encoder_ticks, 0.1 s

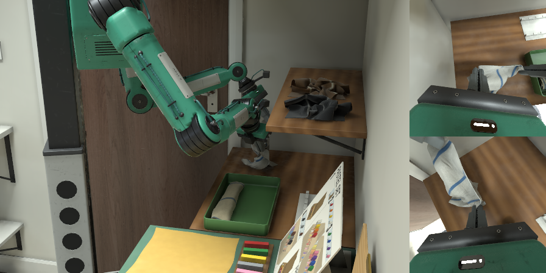R joints 31 23 -68 93 26 -53 19, 544 13 908, 39 40 -83, 72 -69 1, 2. L joints 6 -3 -4 101 12 -74 -37, 601 146 968, 52 -28 -81, -61 -78 -12, 2. Torso joints 882. Base. Camera 113 -1744 1629, 12 93 -35, 99 -13 -1
2401,2307,1275,3107,2345,1445,2261,2,2115,2012,2003,3200,2186,1203,1629,2,882,0,0,2048

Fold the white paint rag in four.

2377,2306,1309,3161,2282,1406,2336,0,2100,2011,2003,3235,2171,1217,1639,0,882,0,0,2048
